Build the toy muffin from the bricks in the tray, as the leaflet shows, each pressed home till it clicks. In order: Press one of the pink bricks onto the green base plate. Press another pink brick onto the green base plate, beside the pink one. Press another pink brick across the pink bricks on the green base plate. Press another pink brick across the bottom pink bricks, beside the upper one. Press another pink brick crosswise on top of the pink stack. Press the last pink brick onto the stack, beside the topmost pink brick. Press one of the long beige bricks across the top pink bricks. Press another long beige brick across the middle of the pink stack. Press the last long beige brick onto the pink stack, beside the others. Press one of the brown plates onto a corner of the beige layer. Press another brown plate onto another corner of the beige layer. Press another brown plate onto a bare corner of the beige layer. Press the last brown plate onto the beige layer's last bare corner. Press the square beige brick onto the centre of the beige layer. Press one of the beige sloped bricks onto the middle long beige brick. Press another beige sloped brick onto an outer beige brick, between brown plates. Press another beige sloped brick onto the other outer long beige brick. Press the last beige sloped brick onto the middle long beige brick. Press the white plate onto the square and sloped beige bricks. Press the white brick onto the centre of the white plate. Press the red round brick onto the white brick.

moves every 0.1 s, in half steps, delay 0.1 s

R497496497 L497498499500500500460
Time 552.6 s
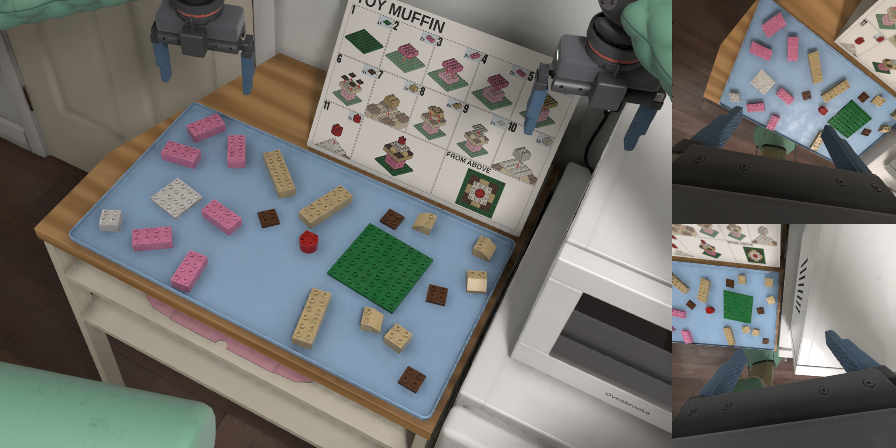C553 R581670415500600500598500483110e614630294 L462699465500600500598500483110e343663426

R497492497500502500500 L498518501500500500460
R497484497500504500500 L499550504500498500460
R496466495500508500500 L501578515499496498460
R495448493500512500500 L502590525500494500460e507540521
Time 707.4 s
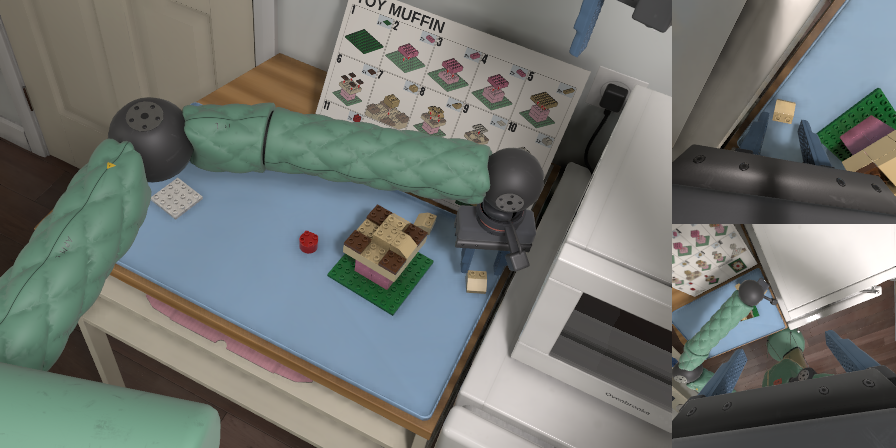C553 R578627394500600500578500438110e600618279 L569758425500600500400500505041e443701437

L497500499
hold
hold
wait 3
L499504498
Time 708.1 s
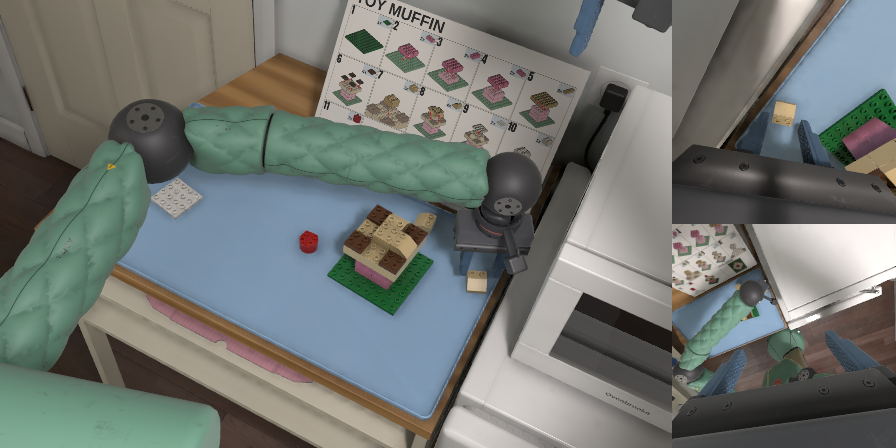C553 R578627394500600500578500438110e600618279 L569759425500600500400500505041e443702438

L499510498
L499518496
L497522499
L497516499
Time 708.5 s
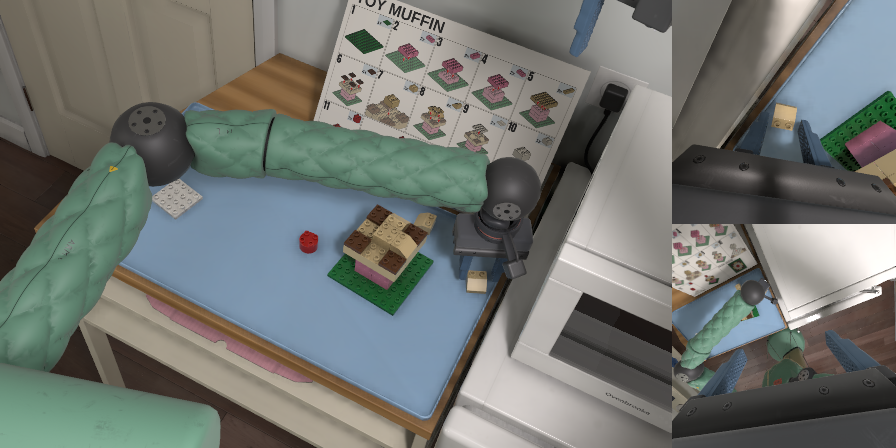C553 R578627394500600500578500438110e600618279 L570762425500600500400500505041e443703438

L497506499
hold
hold
L497498499500500500478
hold
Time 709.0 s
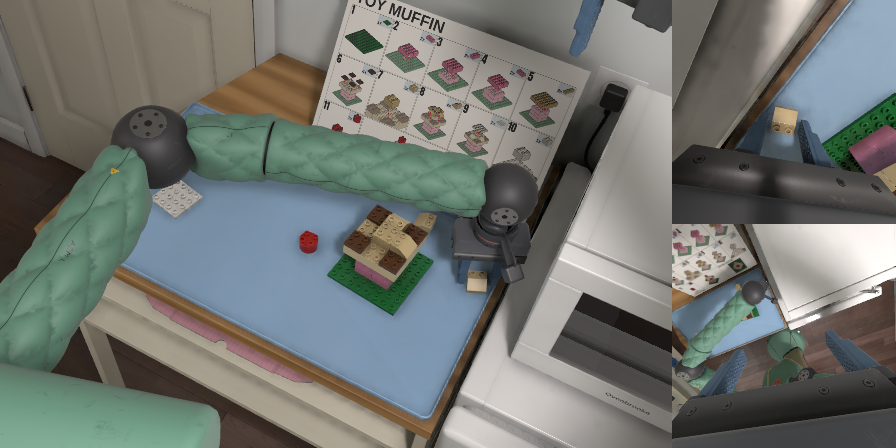C553 R578627394500600500578500438110e600618279 L569764425500600500400500505041e443705438

hold
hold
hold
hold
L497486499
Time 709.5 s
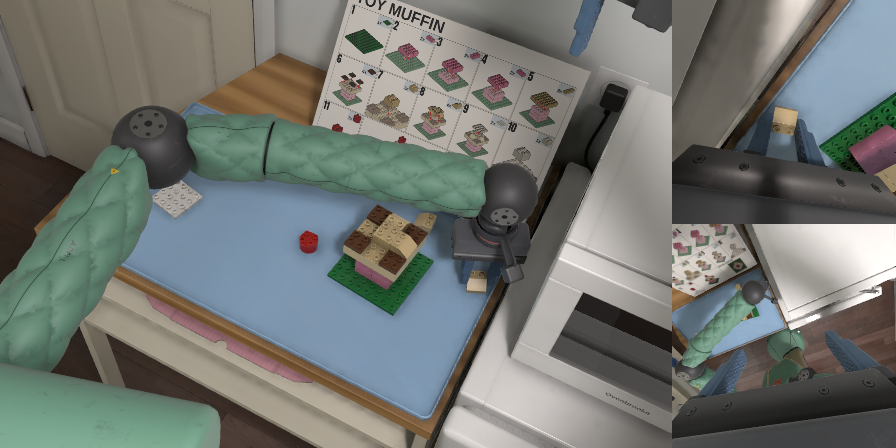C553 R578627394500600500578500438110e600618279 L569765425500600500400500505030e443705438

L496472499
L489448498500504500500e501480497
L478426497500508500500e491466499
L457404498500514500500e470458504
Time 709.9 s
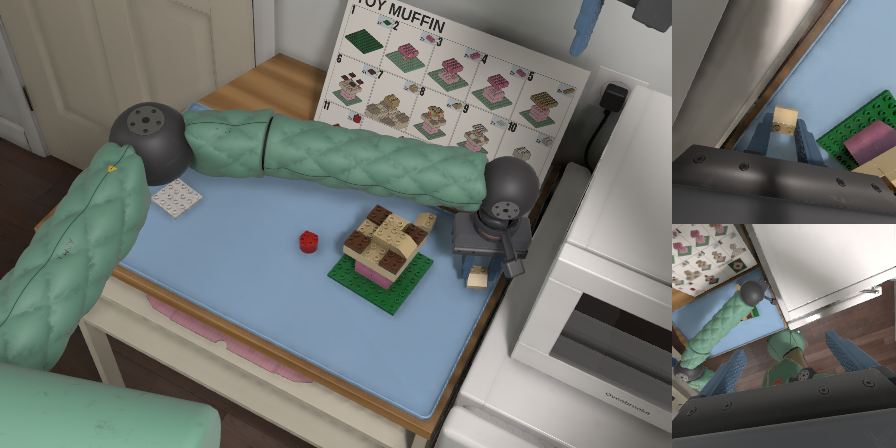C553 R578627394500600500578500438110e600618279 L569759425500600500400500507030e442702438

L436396499500522500500e455460510
L413402499498532501500e429464516
L394422499498538501500e412474520
L387452499498540501500e408494522
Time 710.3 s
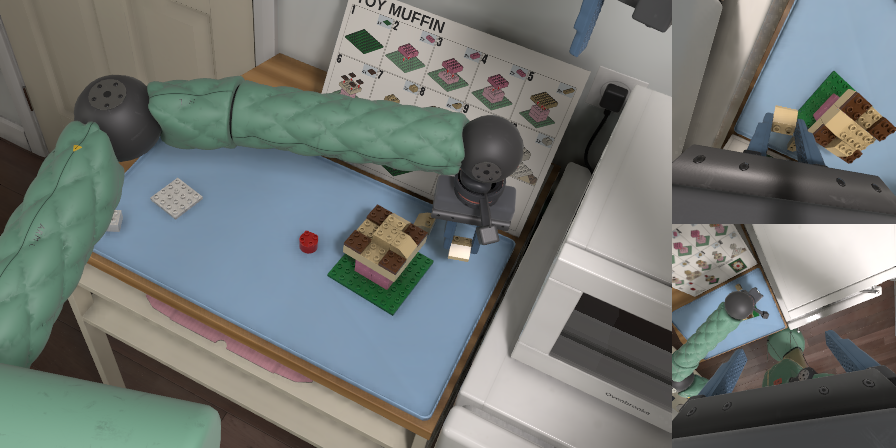C553 R577627394500600500578500438110e600618279 L553737425501600500403501526030e425691441

L387472499500542500500e405506521
L404496500501536502500
L427510498499526503500
L451514498499518503500
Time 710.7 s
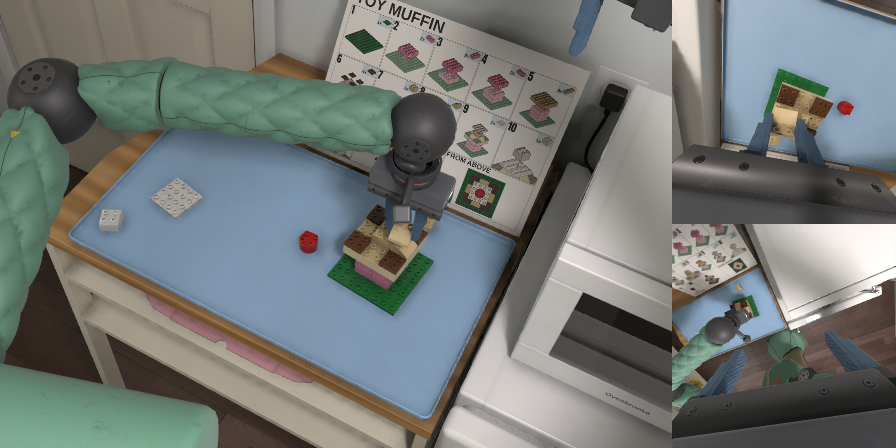C553 R577627394500600500578500438110e601618279 L534733425501600500413501549030e409691444

L470512498500512500500
L484506497500506500500
hold
L497498499
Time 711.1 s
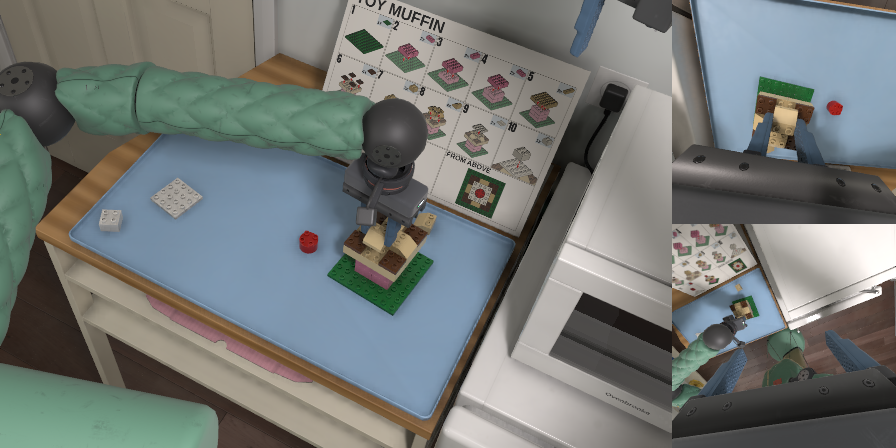C553 R578627394500600500578500438110e601618279 L526736425500600500418500558030e403694446

hold
hold
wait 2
L497504499
L496512499
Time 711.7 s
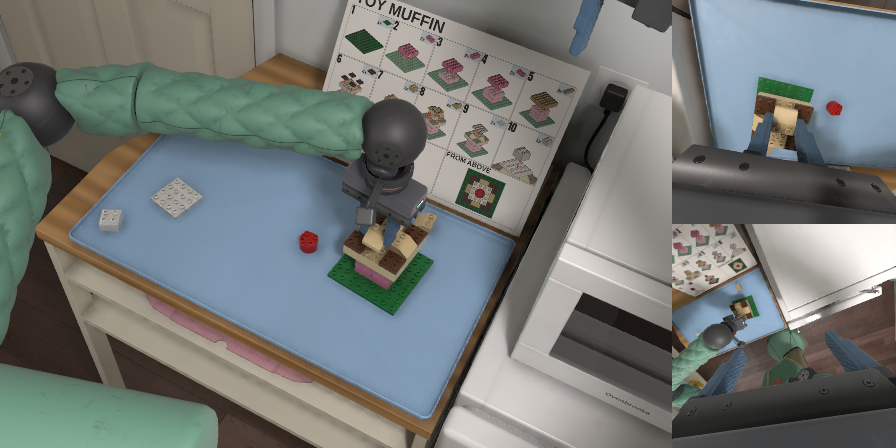C553 R578627394500600500578500438110e601618279 L526736425500600500418500558030e403695446

L496518499
L497518497
L499516498
L500514500e503506501
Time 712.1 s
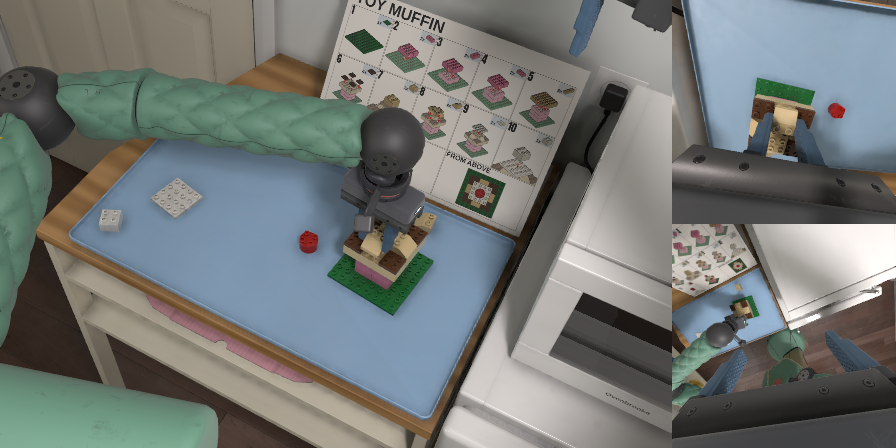C553 R578627394500600500578500438110e601618279 L526740425500600500418500558030e402697446

L500510500e504506501
L498504501
L499502498
L499500498
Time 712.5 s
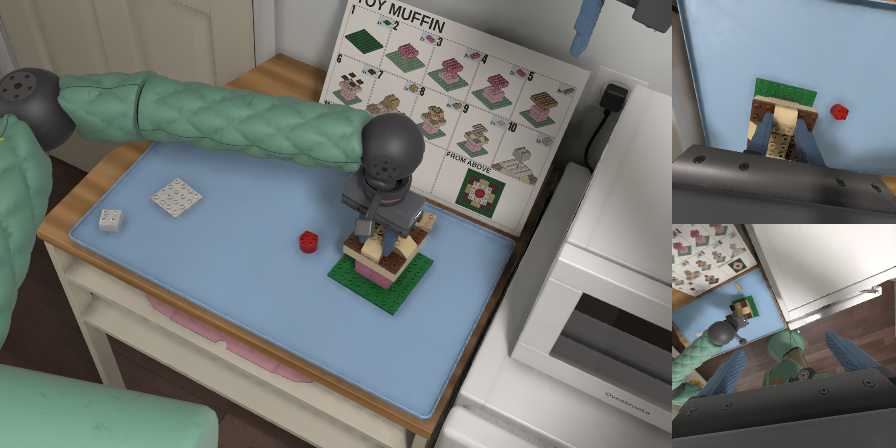C553 R578627394500600500578500438110e601618279 L526743426500600500418500557030e402697446

L501500497
hold
L499498498
L497500499
L497504499
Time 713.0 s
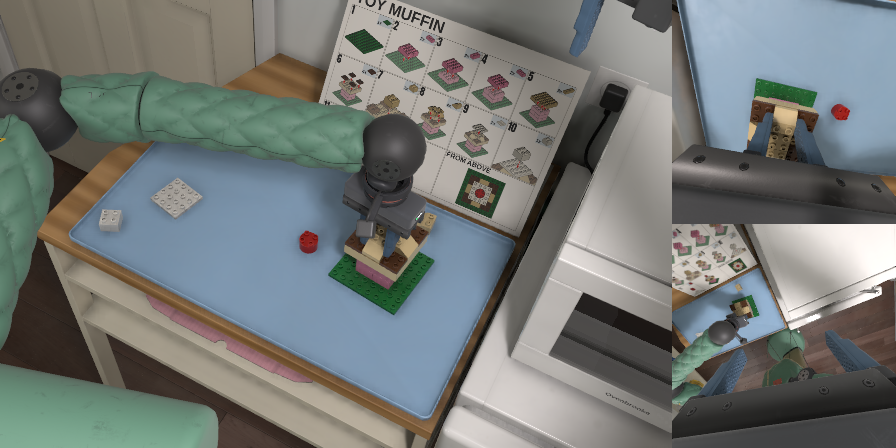C553 R578627394500600500578500438110e601618279 L527743426500600500418500557030e403698446

L497508499
L497514499
L497518499
hold
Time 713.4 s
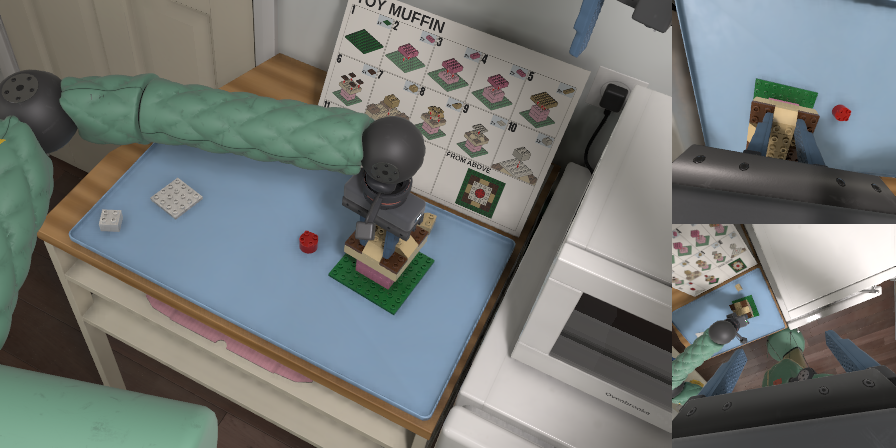C553 R578627394500600500578500438110e601618279 L527744426500600500418500557030e403698446

hold
L496506499
L495500498
L495498498
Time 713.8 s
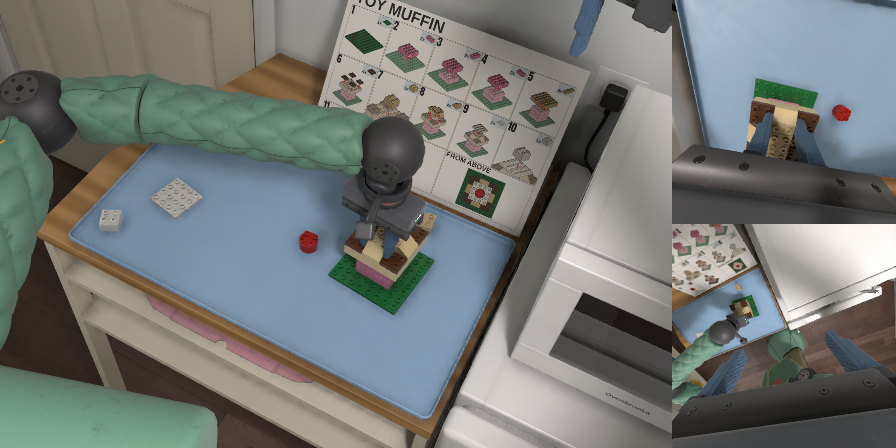C553 R578627394500600500578500438110e601618279 L527744426500600500418500558030e403699446

hold
hold
L497498497500500500510
L497498499500500500507
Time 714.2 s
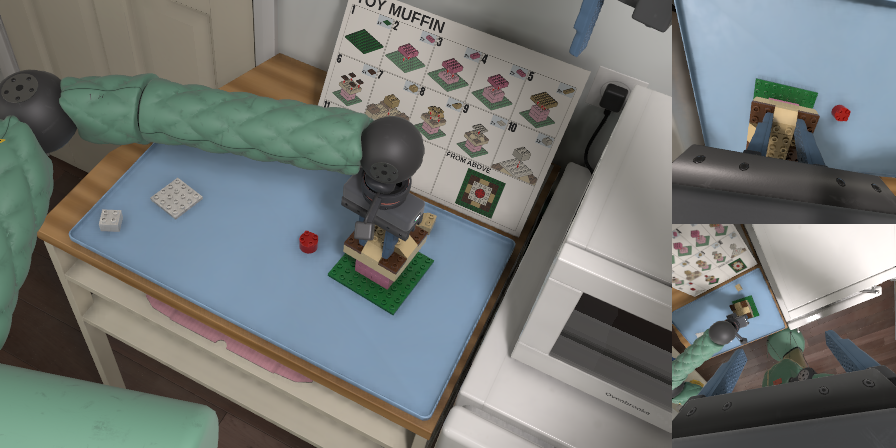C553 R578627394500600500578500438110e600618279 L526744426500600500418500558030e402699446

hold
hold
hold
hold
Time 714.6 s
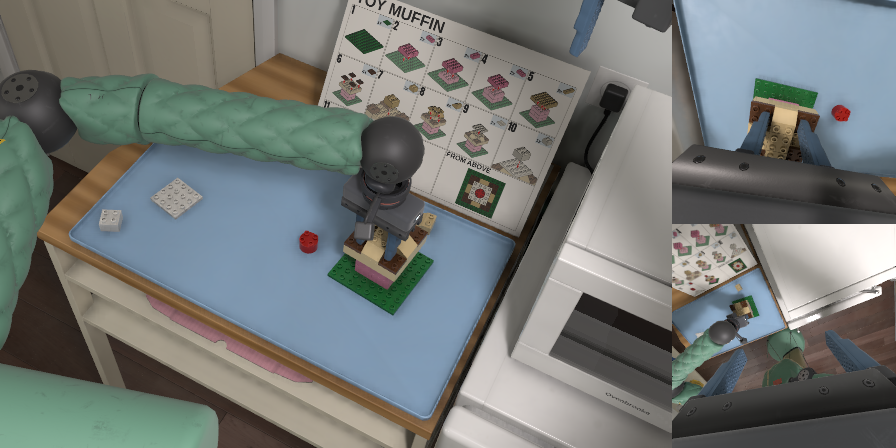C553 R578627394500600500578500438110e601618279 L526744426500600500418500558040e402699446

hold
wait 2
L497486499
L497474499
L499466498500498500500
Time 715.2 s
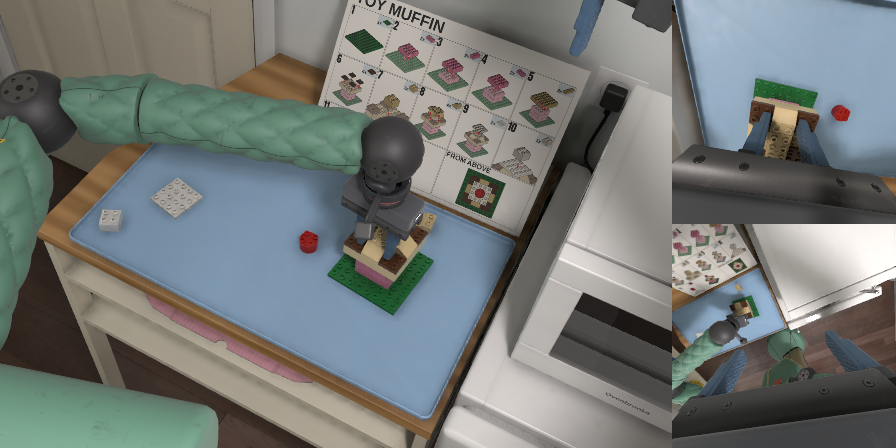C553 R578627394500600500578500438110e601618279 L526743426500600500418500558037e402698446

L500466500500496500494
L505476507500486500500
L511488513500476500500e514490497
L517496519500462500500e522490496
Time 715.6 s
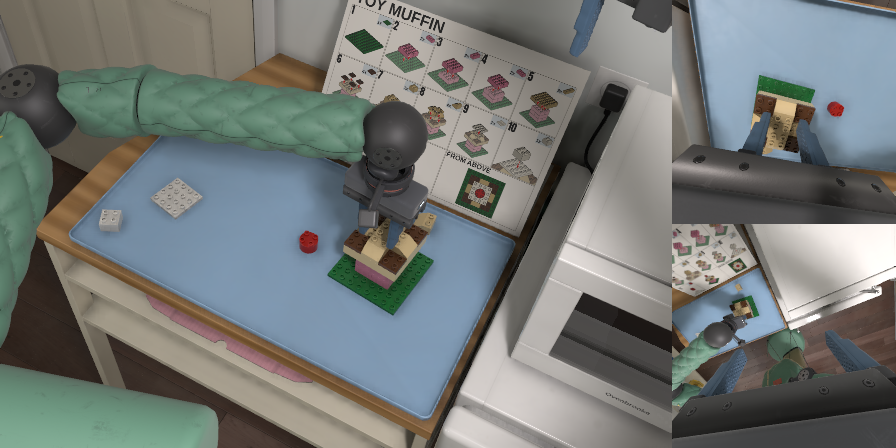C553 R578627394500600500578500438110e601618279 L527737426500600500416500554032e403695446

L522496526502450499500e522492496
L530498536502434499500e530494496
L536498542500424500500e536492494
L540496547500416500500e546492492
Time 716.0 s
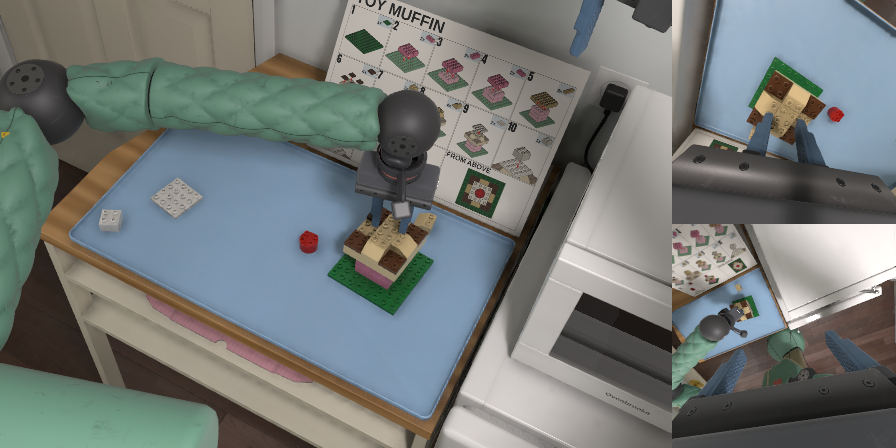C553 R578627394500600500578500438110e601618279 L532737432500600500402500520031e407692445

L540498547502412499500e544490491
L541500549502410499500e545492490
L540506547502414499500e550500491
L536518542500420500500e546508492
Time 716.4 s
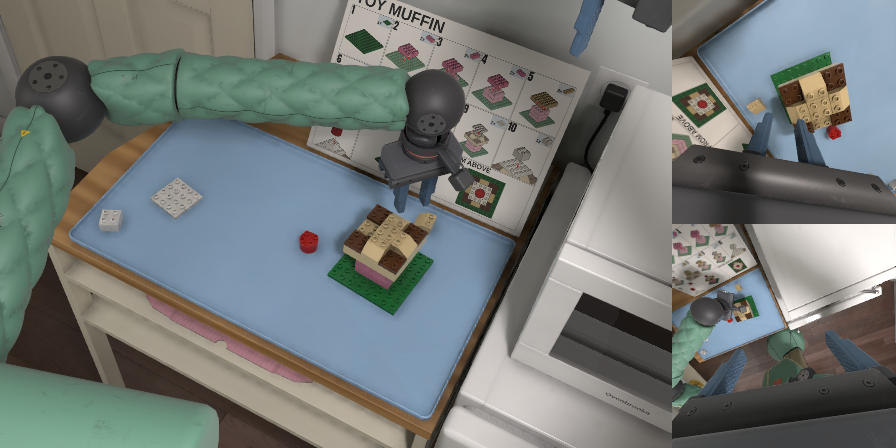C553 R578627394500600500578500438110e601618279 L543738445500600500413500450031e417689443

L532528537500430500500e544514493
L526538531502444499500e537520496
L521548522502456499500
L512552515501470497500
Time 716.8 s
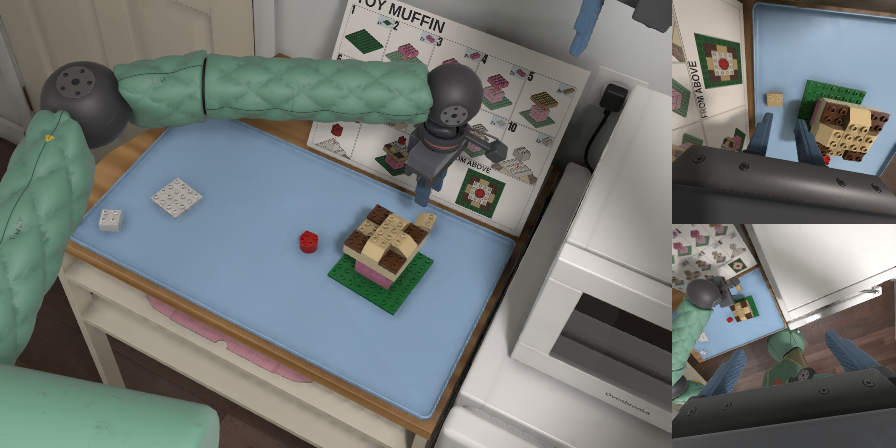C553 R578627394500600500578500438110e600618279 L550745453499600500447500415031e424691442

L505552509501482497500
L501542502
L499534498500498500500
L499520498e515514499
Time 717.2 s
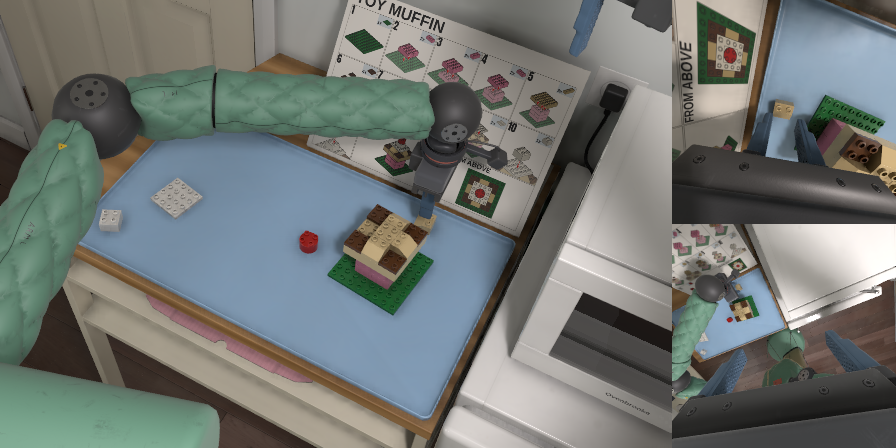C553 R578627394500600500578500438110e600618279 L551756454500600500458500409031e425697443

L499512498
hold
hold
L497496499
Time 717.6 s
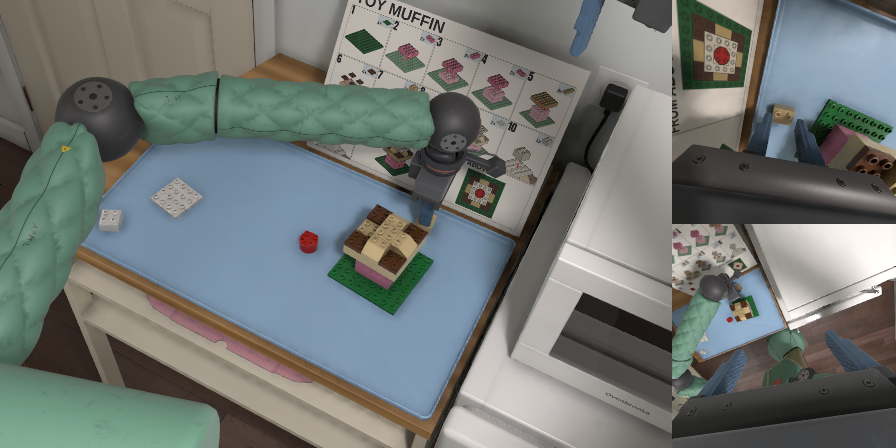C553 R578627394500600500578500438110e601618279 L551759454500600500458500409031e425697443

hold
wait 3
L498504501
L498510501
L500512500
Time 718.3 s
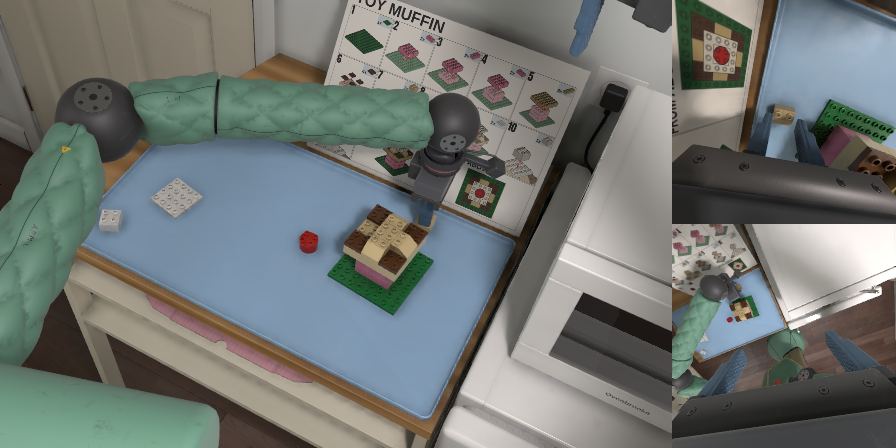C553 R578627394500600500578500438110e601618279 L551760455500600500458500409031e425698443

L499510498
L497508499
L497506499
hold
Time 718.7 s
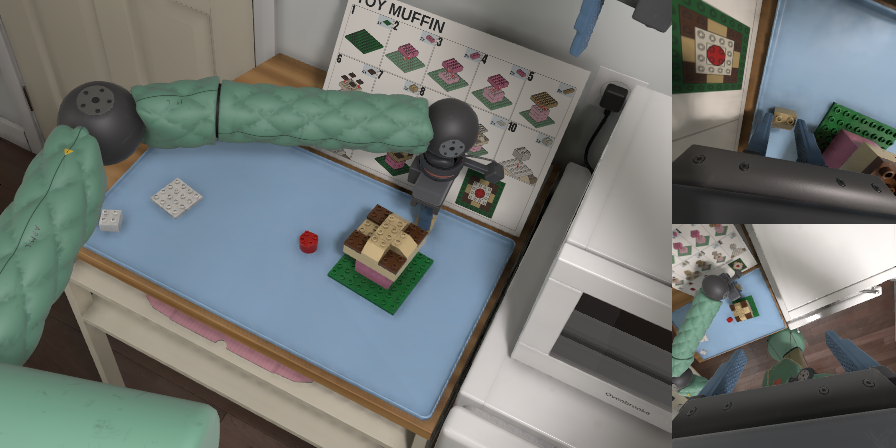C553 R578627394500600500578500438110e601618279 L551763455500600500458500409031e425700443

hold
L497496499500500500481
hold
hold
